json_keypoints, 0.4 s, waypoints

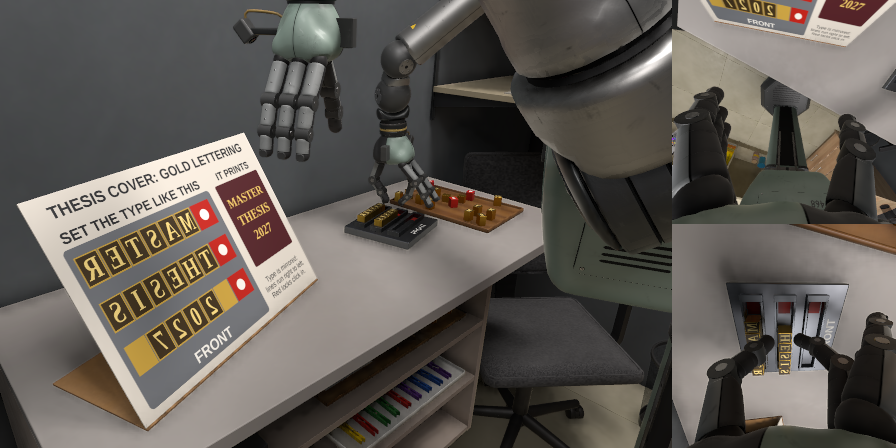R 436 -454 922, -7 0 -100, -99 9 7, 22, tips 0 -21 145, 23 92 138, 0 19 147, -23 92 137. L 408 52 1179, 0 0 -100, 0 -100 0, 126, tips 0 76 145, 23 -74 147, 0 -74 147, -23 -74 147. Base. Camera 147 613 1316, 35 -85 -39, -92 -38 1
{"right": {"points": [443.6, -454.0, 1042.1, 456.5, -456.2, 921.0, 415.0, -452.3, 923.7], "thumb": [0.0, -20.5, 144.8], "index": [23.0, 92.4, 137.6], "middle": [0.0, 19.0, 146.6], "ring": [-23.0, 91.9, 137.3]}, "left": {"points": [407.9, 51.4, 1299.2, 407.6, -21.5, 1179.1, 407.7, 124.6, 1179.3], "thumb": [0.0, 75.7, 144.9], "index": [23.0, -74.0, 146.6], "middle": [0.0, -74.0, 146.6], "ring": [-23.0, -74.0, 146.6]}, "base": [0.0, 0.0, 0.000]}

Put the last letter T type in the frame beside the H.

{"right": {"points": [454.2, -501.7, 1044.8, 467.0, -496.3, 923.6, 427.4, -514.3, 926.5], "thumb": [0.0, -21.1, 144.8], "index": [23.0, 101.4, 130.2], "middle": [0.0, 19.1, 146.5], "ring": [-23.0, 101.8, 129.9]}, "left": {"points": [408.3, 50.8, 1299.0, 408.0, -22.2, 1178.9, 408.1, 123.9, 1179.0]}, "base": [0.0, 0.1, 0.000]}
